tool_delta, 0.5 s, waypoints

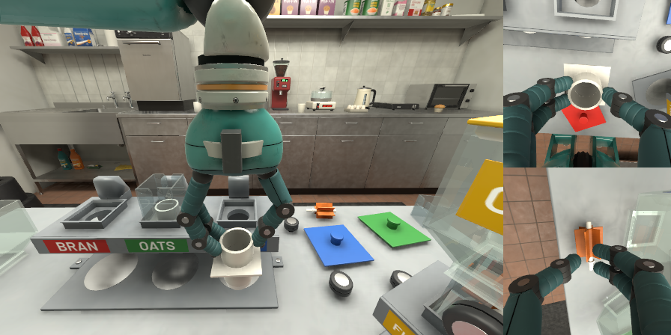R 527 261 21, -26 97 -1, -97 -26 -3, 13, tips 0 -15 145, 12 14 147, -12 15 147. L -16 158 165, 0 100 0, 100 0 3, 32, tips 0 24 145, 12 -23 146, -12 -25 146. Base. Head 0 23. Camera 341, 0 39 92, 100 0 0

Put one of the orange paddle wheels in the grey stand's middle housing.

R500500500500500500499t500500500i500501500m500500500 L588496456500500502485t500485495i500509498m500513497 B500500500
